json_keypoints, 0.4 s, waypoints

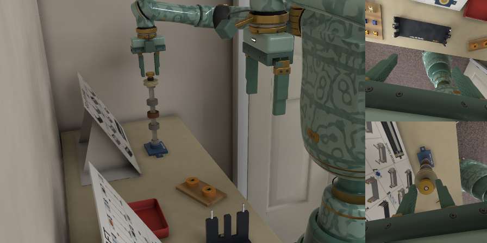R 529 -431 295, -1 0 -100, -100 -2 1, 38. L 421 278 419, 1 -1 -100, 1 -100 1, 110. Base. Camera 722 959 671, -20 -91 -37, -97 23 -4
{"right": {"points": [529.4, -430.6, 415.0, 557.6, -430.3, 294.8, 499.4, -431.6, 295.2]}, "left": {"points": [419.9, 278.9, 538.9, 421.1, 213.1, 419.3, 420.0, 343.1, 418.5]}, "base": [0.0, 0.0, 0.000]}

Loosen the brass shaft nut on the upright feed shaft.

{"right": {"points": [528.6, -430.1, 414.4, 547.5, -452.2, 294.3, 508.0, -409.5, 294.4]}, "left": {"points": [419.8, 279.0, 538.9, 421.0, 213.2, 419.4, 419.9, 343.2, 418.5]}, "base": [0.2, 0.2, 0.000]}
